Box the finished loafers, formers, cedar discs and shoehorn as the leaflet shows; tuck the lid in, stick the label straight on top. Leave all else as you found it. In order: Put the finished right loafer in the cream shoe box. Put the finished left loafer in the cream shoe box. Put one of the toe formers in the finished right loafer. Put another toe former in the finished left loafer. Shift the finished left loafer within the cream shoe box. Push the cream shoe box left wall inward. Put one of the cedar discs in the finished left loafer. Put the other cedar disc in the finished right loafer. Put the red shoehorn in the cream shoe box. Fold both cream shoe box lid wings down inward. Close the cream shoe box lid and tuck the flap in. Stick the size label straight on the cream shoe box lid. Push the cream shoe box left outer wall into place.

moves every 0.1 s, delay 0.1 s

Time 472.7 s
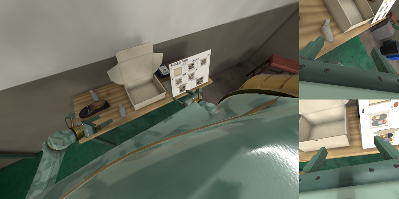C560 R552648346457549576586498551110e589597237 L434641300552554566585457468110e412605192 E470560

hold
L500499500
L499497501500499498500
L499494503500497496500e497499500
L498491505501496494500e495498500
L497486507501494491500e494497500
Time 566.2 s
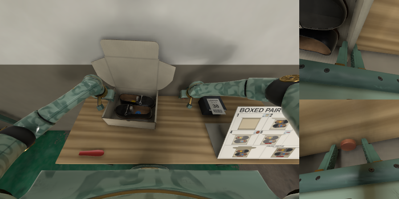C553 R562648366500588547400500500056e598554297 L437632345503595531401500511009e390584272 E500553

R500500500
hold
hold
hold
R500499499500500500460
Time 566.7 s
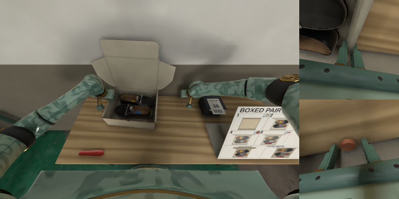C553 R562648366500588547400500500056e598554297 L437632345503595531401500511009e390584272 E500553

R500499499500500500460
R500499500500500500460
R500499500500500500490
R500499500500500500490
R500499499500500500490
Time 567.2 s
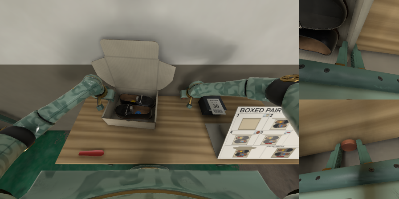C553 R562647366500588547400500500034e598554297 L437632345503595531401500511009e390584272 E500553

hold
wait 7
R500488495
R500475490
R499465484
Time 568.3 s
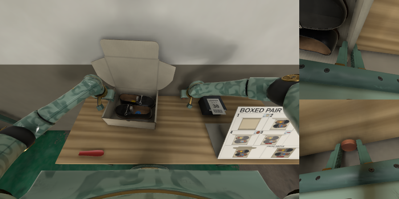C553 R562645365500588547400500500034e600552296 L437632345503595531401500511009e390584272 E500553

R495461478
R482465476498501500500
R468473477497502500500e493482507
R459482480496503499500e480486515
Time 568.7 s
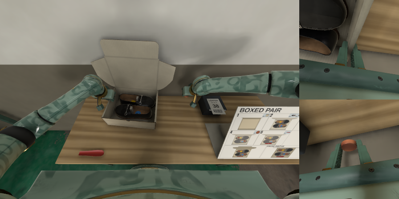C553 R558630357500588547400500500034e607544293 L437632345503595531401500511009e389584272 E500553

R454487481496503499500e470491520
R453487481496503499500
R455486481496502498500
R456483481497502498500
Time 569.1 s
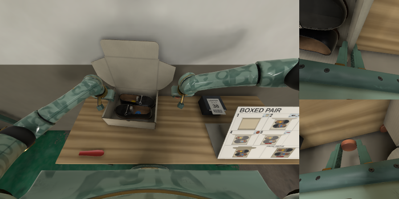C553 R539623348503591542400501505034e596539300 L437632345503595531401500511009e390584272 E500553

R457481480497502498500
R457481480496502498500
R457485480496502498500
R455492479495503498500
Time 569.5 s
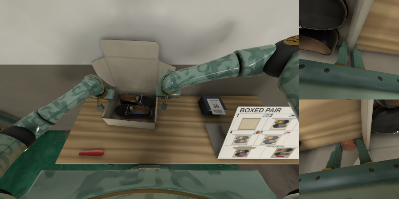C553 R520615340507593537400504508034e580533307 L437632345503595531401500511009e390584272 E500553

R454498479494503499500
R454505480494502500500
R458511482495502500500
R467511485496502500500
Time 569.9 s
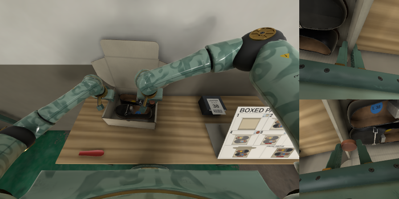C553 R499614331511595529401508512034e559532309 L437632345503595531401500511009e390584272 E500553

R478507490497502501500
R489504494498501501500
hold
hold
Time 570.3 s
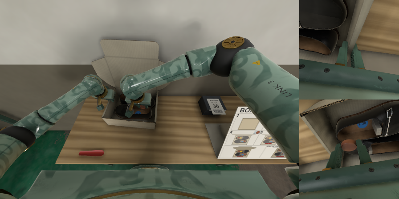C553 R489618326511597523401508514034e548535309 L437632345503595531401500511009e390584272 E500553

hold
hold
R496512502
R493524505
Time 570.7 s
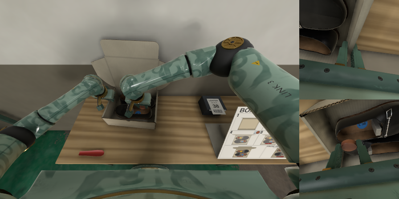C553 R488619326511597523401508514034e548536309 L437632345503595531401500511009e390584272 E500553

R495529505500499500500
R499531505
R501531505
R502530505
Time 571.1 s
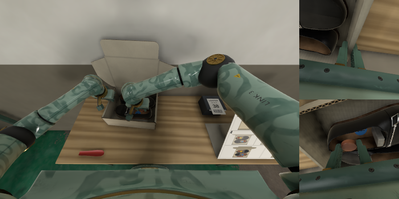C553 R487632329512597523401509514034e545545308 L437632345503595531401500511009e390584272 E500553

R503524504
R504518502
R504512501
R504508501500500500510
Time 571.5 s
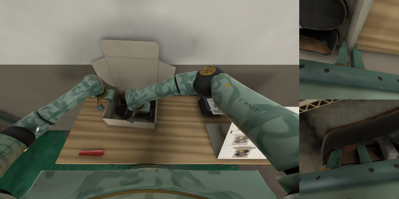C553 R488642330511597523401508513034e544553306 L437632345503595531401500511009e390584272 E500553

R503504500500500500507
hold
hold
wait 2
R498491498
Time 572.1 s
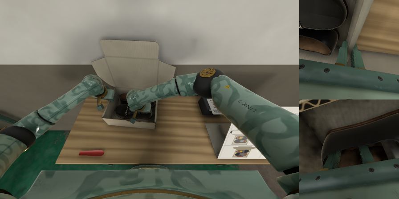C553 R489644331511597523401508513041e544555306 L437632345503595531401500511009e390584272 E500553

R495480496
R494470495e498476504
R495462494
R498457494
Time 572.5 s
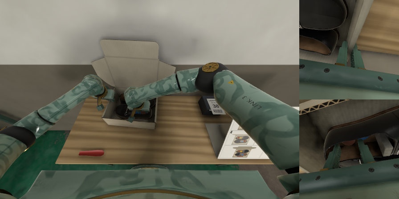C553 R487636329511597523401508513041e544549307 L437632345503595531401500511009e390584272 E500553

R502457496500500500515
R511466499502498501500
R521478501503497501500 L499499499
R527486502504497502500 L495499497
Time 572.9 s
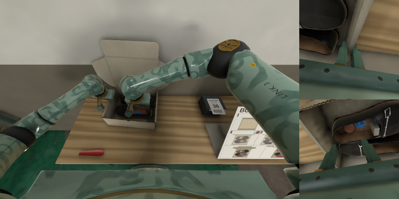C553 R489619328510596525401507512056e549536309 L437632345503595531401500511009e390584272 E500553

R529491503505496502500 L490499495
R529492502505496502500 L484499494500499500500
R529493503505496501500 L480499495
R528495506506496501500 L476499497500499501500
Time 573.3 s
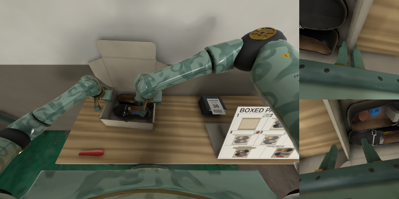C553 R501614329505594533400503506056e563531309 L433632343503595531401500510009e387583269 E500553

R525499511506496502500 L473499499
R518505516505497501500 L472499500500498500500
R510510520504498500500 L472499500
R503512523503500500500 L471499500500498501500
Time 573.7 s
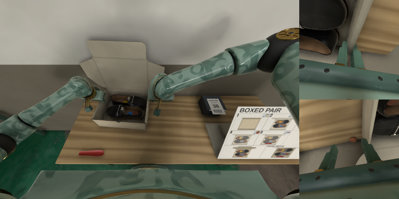C553 R511613334500591541400500501056e576532308 L422632343503595531400501508009e381580265 E500553

R498513522502500500500 L472499500500498501500
R497513522502500500500 L476499500500498501500
R497514522502500501500 L480499500
R497514522502500501500 L488499500
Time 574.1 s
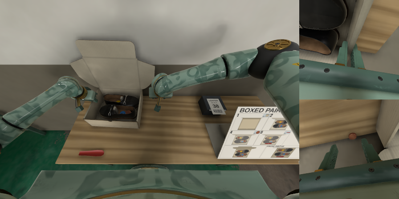C553 R512619344501590544400500500056e575537308 L410632343502595531400500506009e377576261 E500553

R497513521502500500500
R497512519502500500500 L500499500500499500500
R498510516
R498504509
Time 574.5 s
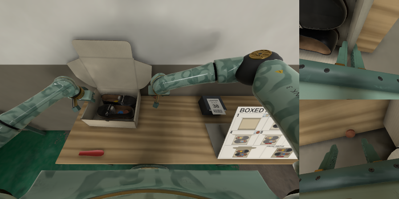C553 R511626354500589546400500500056e571544308 L407632343502595531400500506009e376575260 E500553

R499501502501500500500
hold
R500499499
hold
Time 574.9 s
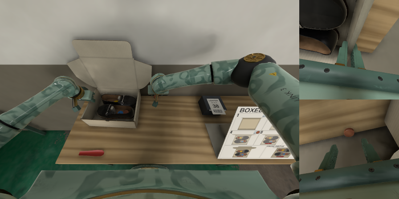C553 R510627356500588547400500500056e570545308 L407632343502595531400500505009e376575261 E500553

hold
R500512506
R500524513
R500531517500499501500
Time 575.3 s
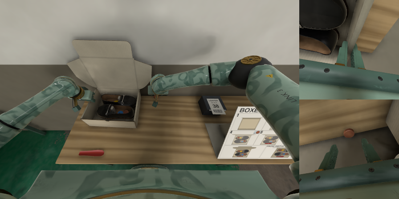C553 R510631358501588547400500500056e569547308 L407632343502595531400500505009e376575261 E500553

R500532519e485523497
R500526517e484518497
R500519513
R500510507
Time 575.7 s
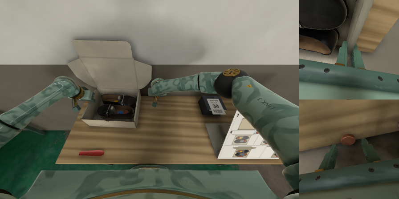C553 R510643366500589546400500500056e563556307 L407632343502595531400500505009e376575261 E500553

hold
hold
R501500499
hold
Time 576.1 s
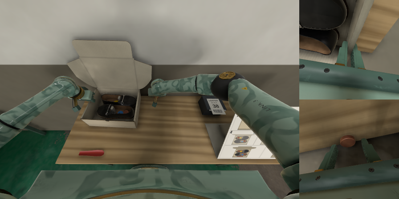C553 R510645367499588547400500500056e561559307 L407632343502595531400500505009e376575261 E500553

hold
R500501500
R500502500
R500503499
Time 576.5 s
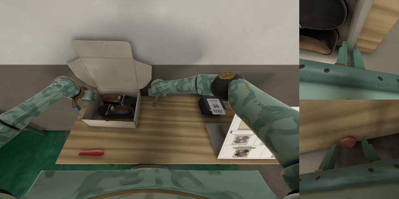C553 R510646367499588547400500500056e561559307 L407632343502595531400500505009e376575261 E500553

R500504499
R500504500
R501504500501501500500
R501504499
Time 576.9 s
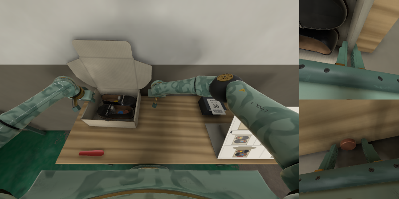C553 R510648367500588547400500500056e561560306 L407632343502595531400500505009e376575261 E500553

R500504499
R500499500 L500499500500500500500
hold
hold
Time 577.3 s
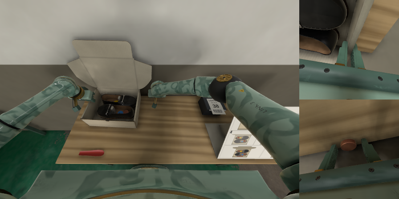C553 R510648367500588548400500500056e560561306 L407632343502595531400500505009e376575261 E500553

R500500499
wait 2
R501499499500500500460
R501499499500500500460
R500499500500500500460
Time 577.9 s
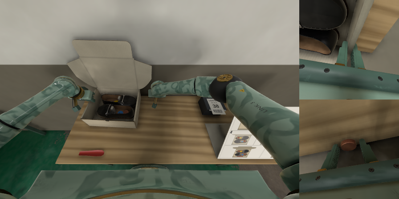C553 R510648367500588547400500500034e560561306 L407632343502595531400500506009e376575261 E500553

R500499500500500500490
R500499499500500500490
R500500499500500500490
hold
hold
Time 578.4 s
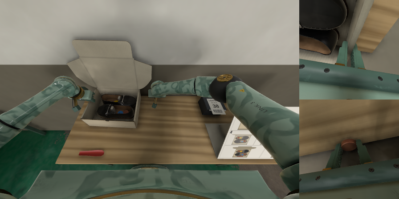C553 R510648367500588547400500500033e560561306 L407632343502595531400500506009e376575261 E500553

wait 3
R501487495
R501473490
R501463482
R502458474499500499500e522467504 L502499498
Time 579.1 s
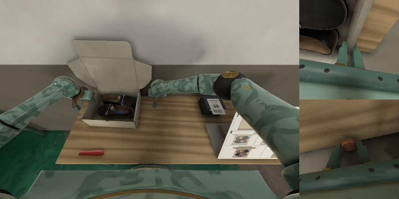C553 R510642365500588548400499500033e564557307 L407632343502595531400500506009e376575261 E500553

R505460465498500499500e523466502 L511499493
R509468458496500500500e524470499 L522500487500499500500
R513474453495500500500 L530500483
R515479451495500499500 L533500481
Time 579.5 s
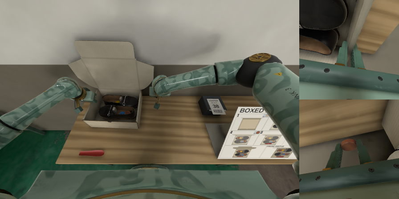C553 R512626350499589546400499500033e575543308 L412632341501595531400500504009e376576260 E500553

R515481450495501499500 L533500479500499500500
R514481450495501499500 L534500477
R512483452495500499500 L535500476499500499500
R509485457495500499500 L535500475499500499500
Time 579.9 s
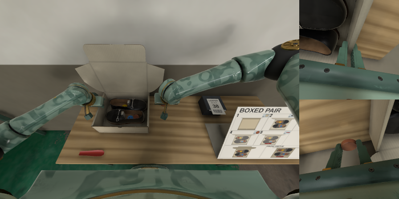C553 R518617329500592540400500500033e584535305 L426632332500595531400499502009e378579260 E500553

R503490469496500499500 L534501475
R498494480497500500500 L534501476499500499500
R495496487497500500500 L531501477499500499500
R494498490 L528501479499500499500
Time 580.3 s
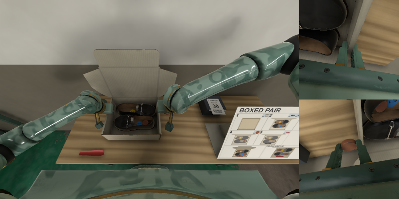C553 R520612315500594535400500500033e585530305 L441632321500595531400499501009e383585261 E500553

R492499493499500500500 L523501481
R491499494499500500500 L520501482
R490500496498500500500 L518501484
R489501497 L516501486499501499521
